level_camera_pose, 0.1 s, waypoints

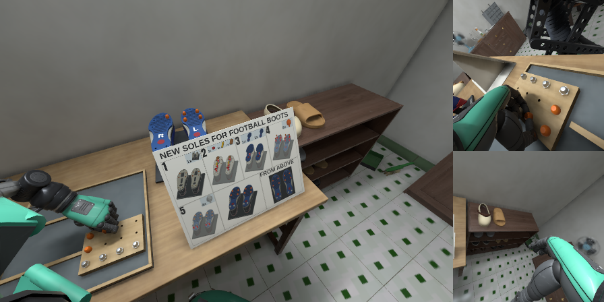R 463 4 208, 0 100 0, 34 0 94, 96, tips 15 -12 123, 21 106 124, 4 106 125, -13 107 122, -28 104 102. L -379 532 207, -1 100 0, -99 -1 15, 4, tips 18 -33 105, 18 -59 108, 7 -44 72, -10 -40 63, -21 -39 57. Base. Head 20 39. Camera 555, -3 70 71, 100 4 0
R616501302500600500534500594096t500500500i500500500m500500500r500500500l500500500 L405633302499600500401499515004t500500500i500500500m500500500r500500500l500500500 B500500500 E500500

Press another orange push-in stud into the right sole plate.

L405630302500600500401500514000t500496499i501507497m500500497r500500497l501500498 E499499
